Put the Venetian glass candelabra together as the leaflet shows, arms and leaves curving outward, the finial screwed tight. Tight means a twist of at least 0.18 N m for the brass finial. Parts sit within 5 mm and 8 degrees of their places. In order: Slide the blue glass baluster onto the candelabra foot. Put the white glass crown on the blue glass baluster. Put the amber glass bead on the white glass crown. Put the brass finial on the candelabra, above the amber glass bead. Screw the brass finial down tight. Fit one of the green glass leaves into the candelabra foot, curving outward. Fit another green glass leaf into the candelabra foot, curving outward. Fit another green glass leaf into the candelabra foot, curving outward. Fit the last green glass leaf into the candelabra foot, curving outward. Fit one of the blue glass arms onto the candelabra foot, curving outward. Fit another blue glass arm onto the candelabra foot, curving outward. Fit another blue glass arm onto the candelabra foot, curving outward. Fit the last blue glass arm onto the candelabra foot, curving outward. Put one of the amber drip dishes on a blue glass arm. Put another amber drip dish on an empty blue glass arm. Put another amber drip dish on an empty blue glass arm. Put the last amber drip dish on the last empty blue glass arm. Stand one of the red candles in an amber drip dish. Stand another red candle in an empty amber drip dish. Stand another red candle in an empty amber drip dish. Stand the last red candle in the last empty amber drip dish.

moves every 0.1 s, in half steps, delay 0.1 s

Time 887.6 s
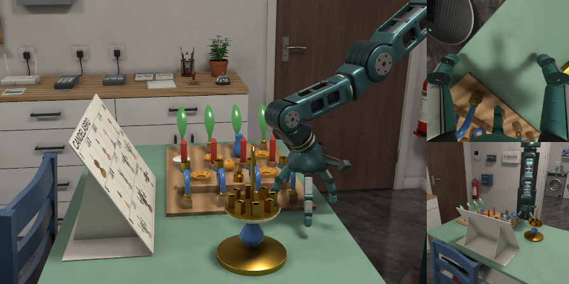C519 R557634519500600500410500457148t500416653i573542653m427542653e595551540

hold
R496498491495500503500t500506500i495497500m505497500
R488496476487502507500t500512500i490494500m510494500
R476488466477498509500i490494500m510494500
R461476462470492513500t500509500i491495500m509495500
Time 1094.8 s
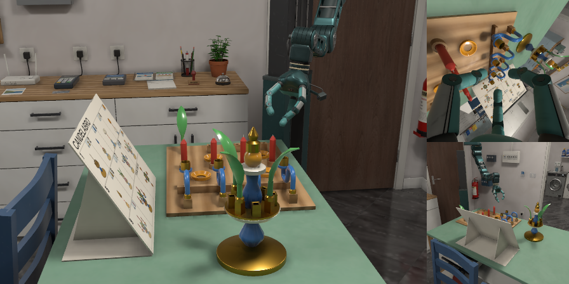C519 R545598591460565435474424440045t500469652i527515652m473515652e589555678

B436503465
B441503468
B449502473
R507500496 B458502478
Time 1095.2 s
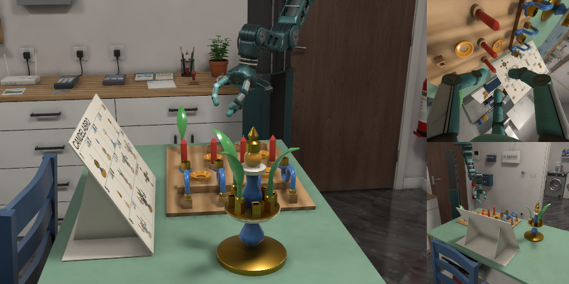C519 R507598617454565440468424443045t500469652i527515652m473515652e562555698

B469502485
B481501491
B493501498
hold
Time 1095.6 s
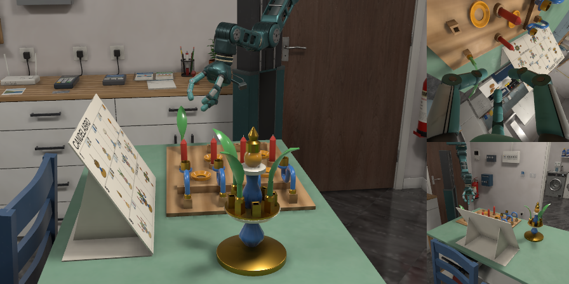C519 R490598631451565442465424445045t500469652i527515652m473515652e549555709

hold
R503500497
hold
R497498505
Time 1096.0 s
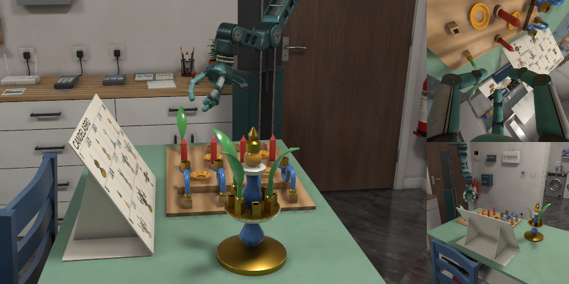C519 R491598630450565443465424445045t500469652i527515652m473515652e549555709

hold
hold
hold
R488488509501492504500 B500500500
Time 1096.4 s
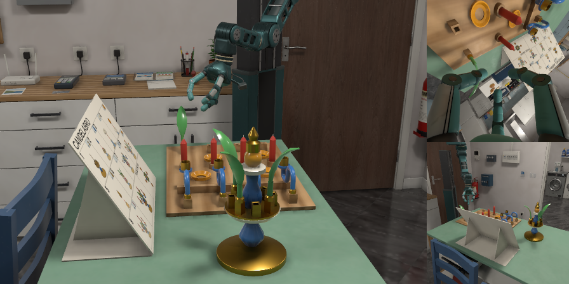C519 R490598631450565443465424445045t500469652i527515652m473515652e549555709

R470474523500482508500
R456470541501472512500
R454476549503466516500
R453488554504466518500
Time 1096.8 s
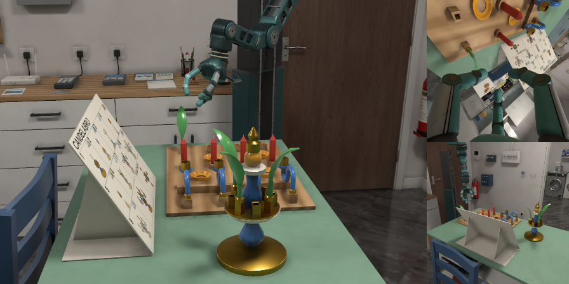C519 R486594634454563437475423441045t500469652i527515652m473515652e546557712

R455500555506466519500
R462522551508470517500
R469538544507474515500
R480542529504484509500
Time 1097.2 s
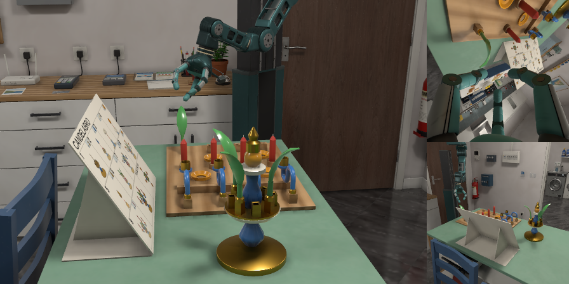C519 R477594645462561430499424435045t500469652i527515652m473515652e543561720

R491534514
R498518502
R502506500
hold
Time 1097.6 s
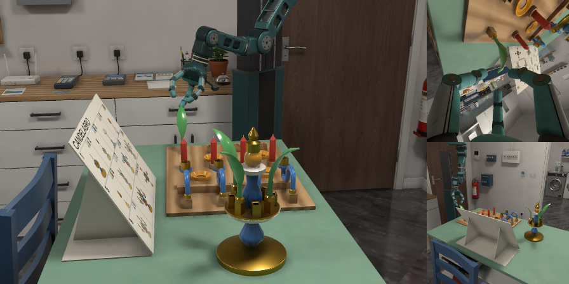C519 R474601649465560428507426434045t500469652i527515652m473515652e543563724

hold
hold
R498512484
R498522466
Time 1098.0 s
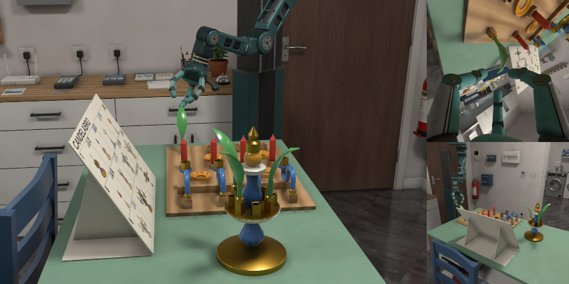C519 R474601649465560428507426434045t500469652i527515652m473515652e543563724

R501528457
R503526460
R503520469
R503514479
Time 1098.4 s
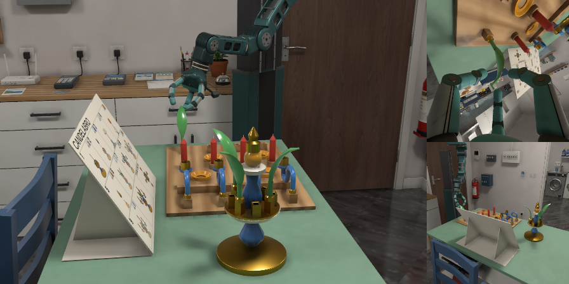C519 R474606642465560428507426434045t500469652i527515652m473515652e542559719

R502506489
hold
hold
hold
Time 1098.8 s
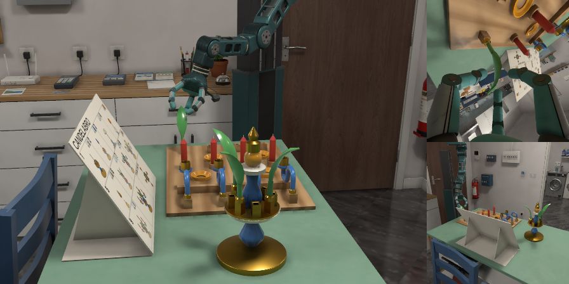C519 R475608639465560428507426434045t500469652i527515652m473515652e541557717

Rt500503500i498499500m502499500
Rt500505500i496498500m504498500
hold
Rt500505500i496498500m504498500
Rt500505500i496498500m504498500
Rt500505500i496498500m504498500
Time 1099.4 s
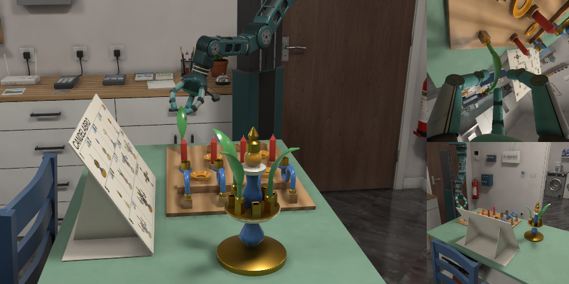C519 R475608639465560428507426434036t500474652i523513652m477513652e541557717

Rt500505500i496498500m504498500
Rt500505500i496498500m504498500
Rt500505500i496498500m504498500
Rt500505500i496498500m504498500
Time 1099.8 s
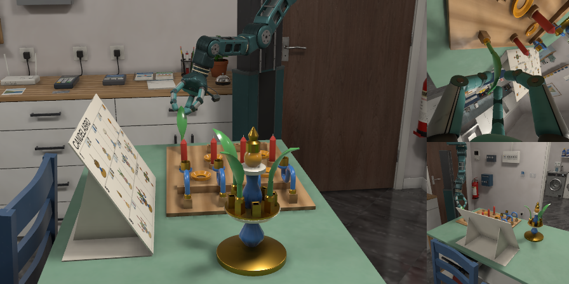C519 R475608639465560428507426434025t500480652i519511652m481511652e541557717

Rt500505500i496498500m504498500
Rt500505500i496498500m504498500
Rt500505500i496497500m504498500
Rt500505500i496497500m504498500
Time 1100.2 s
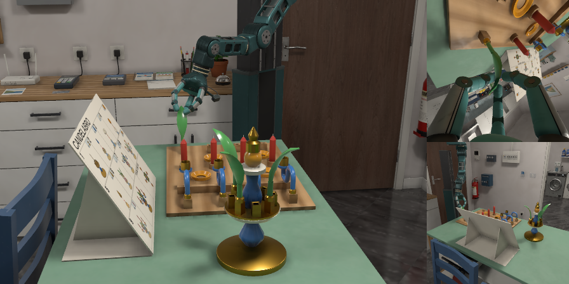C519 R475608639465560428507426434015t500486652i515508653m485508652e541557717

Rt500501500i499500500m504498500
Rt500502499i498499499m501499499
Rt500511494i486492492m512493493
Rt500520488i475486483m522487484
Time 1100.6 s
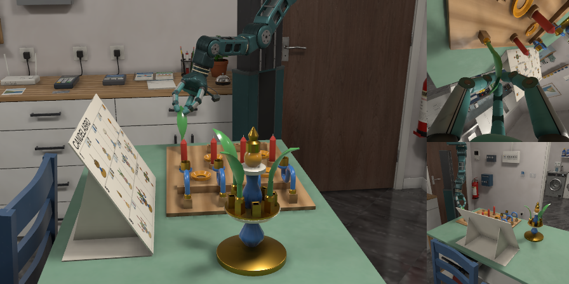C519 R475608639465560428507426434011t500488653i513508653m488507653e541557717

R500498500t500526483i469482475m529484477
R500484500i472484478m525485480
R500468500t500527482i475485480m523487482
R500458500t500526483i476485481m522487483
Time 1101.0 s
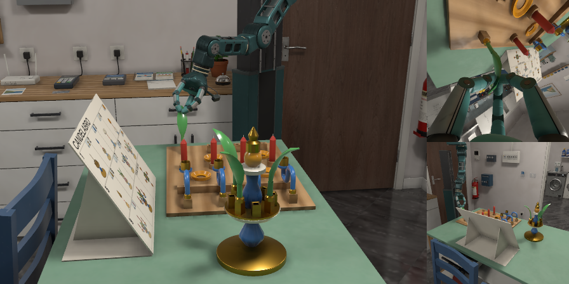C519 R475607639465560428507426434003t500488653i508505650m493504650e541557717

R502458500i476485481m521487483
R514456489504500499500i477485481m521486483
R529452475505500497500i477485481m521486483
R541444454507500496500i477484481m521486483
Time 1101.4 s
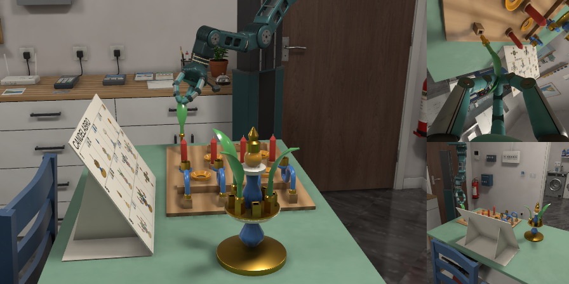C519 R476598638465561429507426433003t500488653i508505650m493504650e541556716

R548442438506502499500i478484481m521486483
R553438427504506501500i478484481m520486483
R557442426504506501500t500527482i478484481m520485483
R560444429504506501500i478483481m520485483
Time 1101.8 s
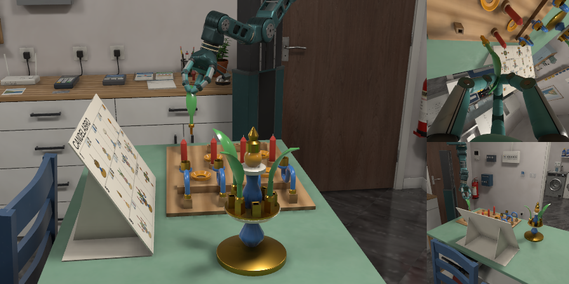C519 R485587627465564432505429430002t500488653i508504650m493504650e544549706

R563450435504506501500i478483481m520485483
R558466448505506503500i479483482m519485484
R549480464505506503500i479483482m519484484
R529492483i479482482m519484484
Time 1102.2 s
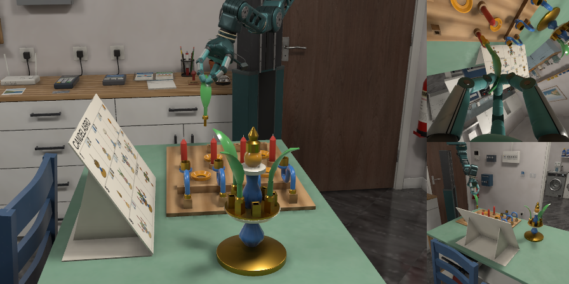C519 R497577613461566436502431427002t500488652i508505650m493504650e549539695

R511496493i479482482m519484484
Ri479482482m519484484
Ri480482482m518484484
Ri480482482m518484484 B500500501
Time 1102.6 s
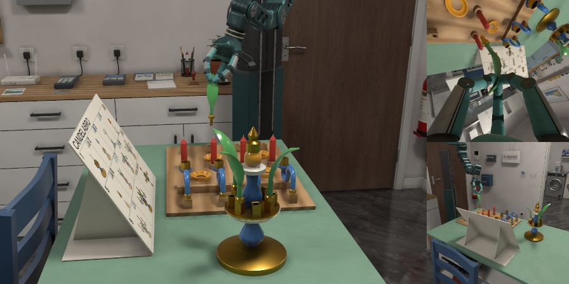C519 R501576611459567438502432426002t500488652i508504650m493504650e552537693

Rt500528481i480482482m518484484 B504500510
Ri480482482m518484484 B510500527
R506500499i480482482m517484485 B517501546
R511500495500500502500i481481483m517484485 B521501559
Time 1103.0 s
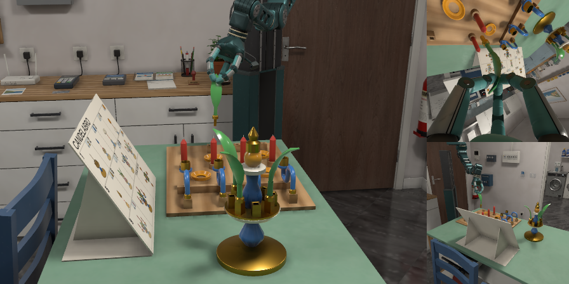C519 R506576608461567436504432427002t500488652i508505650m493504650e555537691

Ri481481483m517483485 B524501563
Ri481481483m517483485 B522501559
Ri481481483m516483486 B518501549
Ri481481483m516483486 B511500531
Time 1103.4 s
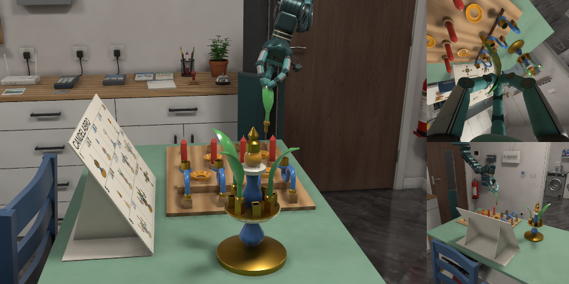C519 R544576592472567431517433428002t500488652i508505650m493504650e577537684

R489496505i482481483m516483486 B506500512
R486498503i482481484m516483486 B505500499
Rt500529480i482481483m516483486 B509500493
Ri482481483m515483486 B516500488
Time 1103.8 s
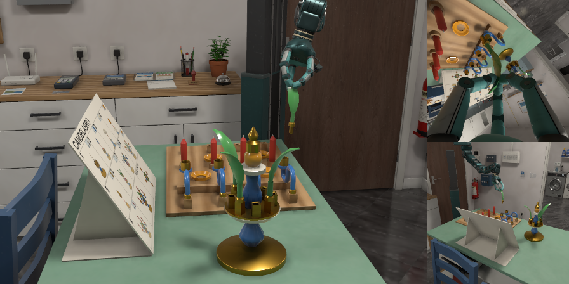C519 R556576589476566429521432429003t500488652i508505650m493504650e585537682

Ri482481484m515483486 B522500484
Ri483481484m515483486 B529499479
Ri483481484m515483487 B535499475
Ri483480484m514483487 B541499472
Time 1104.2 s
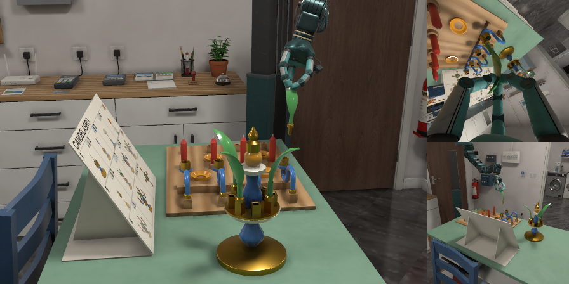C519 R555576586473567430518432429003t500489652i508505650m493504650e588537677

R498500500i483480484m514483487 B546499470
Ri483480484m514483487 B551498465
Ri484480484m514483487 B556498461
Ri484480484m513483487 B560498459
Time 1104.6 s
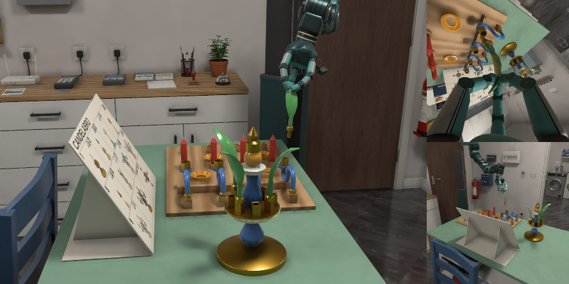C519 R554576578467567433511432427003t500489652i508505650m493504650e595537666

Ri484480485m513482488 B564497457
R500500498t500529479i484480485m513482488 B567497454
Ri484480485m513482488 B570497453
Ri485480485m513482488 B573497452
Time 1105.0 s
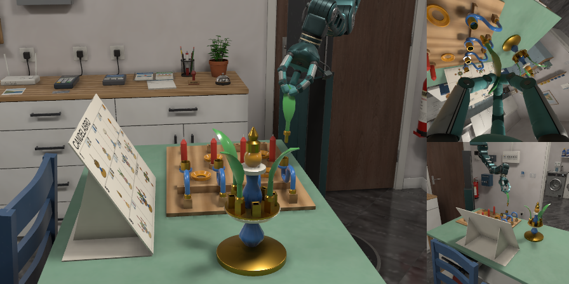C519 R551576568459567438502432426003t500489652i508505650m493504650e602537650

Ri485480485m512482488 B576496449
Ri485480485m512482488 B577496448
Ri485480485m512482488 B578496448
Rt500530479i486480485m512482488 B578496448
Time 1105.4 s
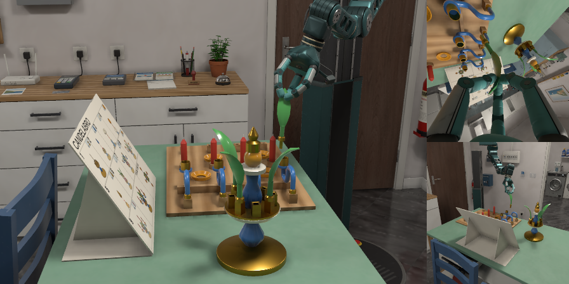C519 R547576555450566444491432427003t500489652i508505650m493504650e609537629

Ri486479486m511482489 B578496448
Ri486479486m511482489 B577496448
Ri486479486m511482489 B576496449
Ri486479486m511482489 B574496451
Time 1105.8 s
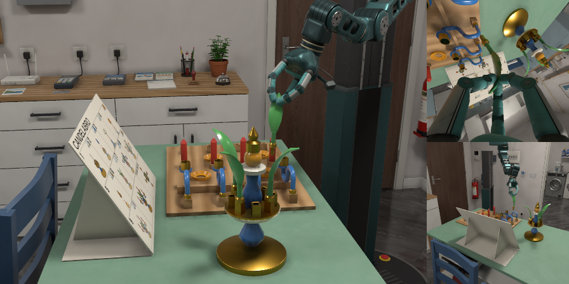C519 R540576543443567452481432429003t500489652i508505650m493504650e613537606

Ri486479486m511482489 B572497453
Ri486479486m510481489 B570497454
Ri487479487m510481489 B567497455
Ri487479486m510481489 B563497457
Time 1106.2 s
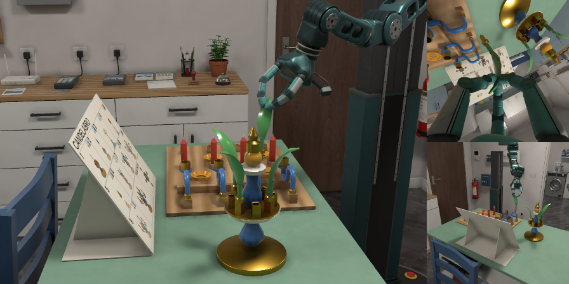C519 R533576532437567461471432432003t500489652i508505650m493504650e614537585

Ri487479486m510481489 B558497461
Ri487479486m510481489 B554498464
Rt500530478i487479486m510481489 B549498469
R500500502i487480486m510481489 B544498472
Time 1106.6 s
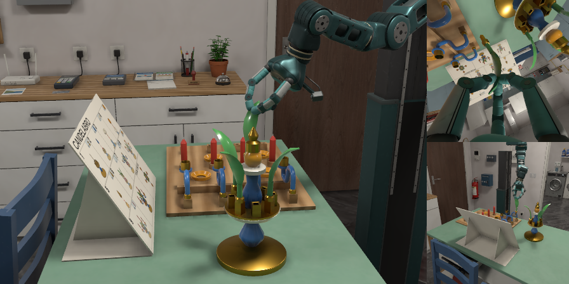C519 R525576525432567469463432436003t500489652i508505650m493504650e612537568

Ri487480486m510481489 B538498474
Ri487480486m510481489 B532499479
Ri487480487m510481489 B526499484
R502498502i487480487m510481489 B520499488
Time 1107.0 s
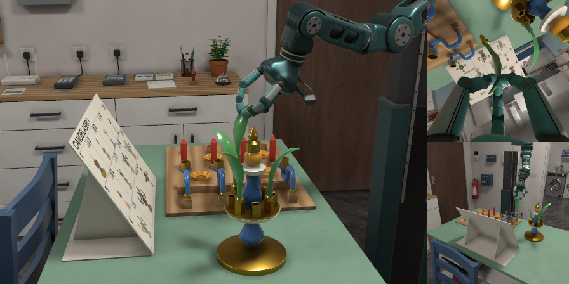C519 R520576520430567474458432439003t500489652i508505650m493504650e609537557

Ri487480487m510481489 B514499491
Ri487480487m510481489 B508499496
Ri487480487m510481489
Ri487480487m510481489
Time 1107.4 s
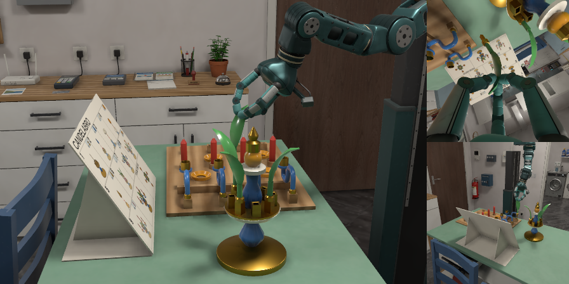C519 R518576517429567476457432440003t500489652i508505650m493504650e609537552

R499498504i487480487m510481489
Ri487480487m510481489
Ri487480487m510481489
Ri487480487m510481489
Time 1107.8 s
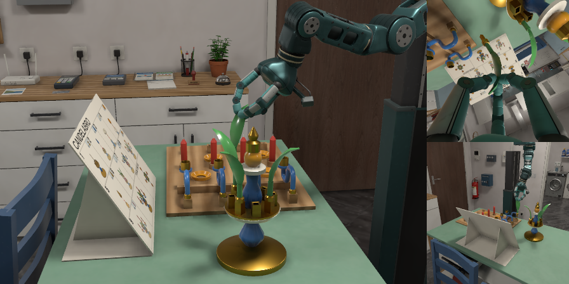C519 R518576518429567476457432441003t500489652i508505650m493504650e609537552

Ri487480487m510481489
Ri487480487m510481489
Ri487480487m510481489
Ri487480487m510481489
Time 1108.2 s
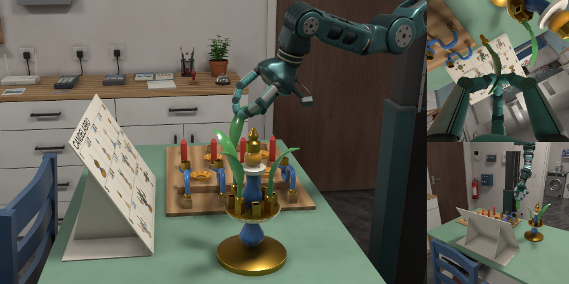C519 R518576518429567476457432441003t500489652i508505650m493504650e609537552

R502498498i487480487m510481489 B500500500
R510492481498500500500i487480487m510481489
R518484463498502498500i487480487m510481489
R530478444496504499500i487480487m510481489
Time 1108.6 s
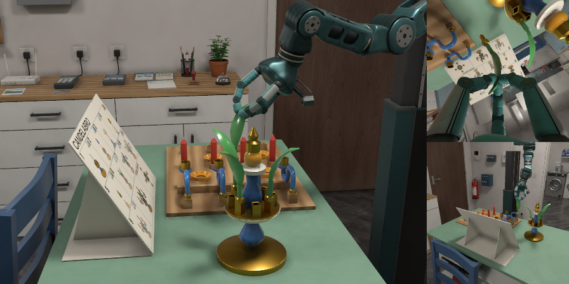C519 R519575516429566475456432441003t500489652i508505650m493504650e609537551

R540474430494504499500i487480487m510481489
R547476424494504499500i487480487m510481489
R547478426495504497500i487480487m510481489
R543488435495504497500i487480487m510481489
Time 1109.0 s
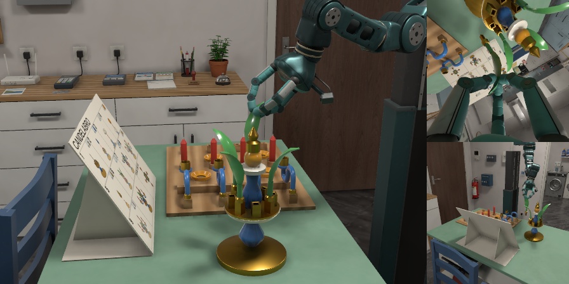C519 R527570502429566475454430445003t500489652i508505650m493504650e612535544

R537500447496502499500i487480487m510481489
R524510468i487480487m510481489
R511512485498500500500i487480487m510481489
R503510497i487480487m510481489
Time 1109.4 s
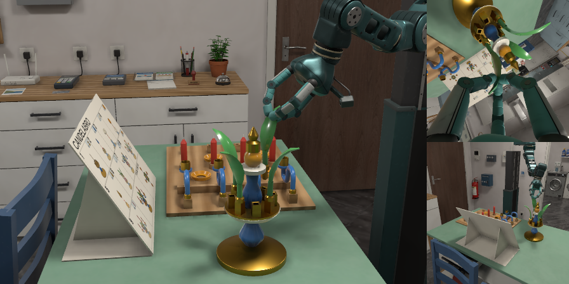C519 R533570492429566475453429447003t500489652i508505650m493504650e616534538

Ri487480487m510481489
Ri487480487m510481489
Ri487480487m510481489
Ri487480487m510481489
Ri487480487m510481489
Ri487480487m510481489
Ri487480487m510481489
Ri487480487m510481489
R500500500i487480487m510481489
R500502500498498502500i487480487m510481489
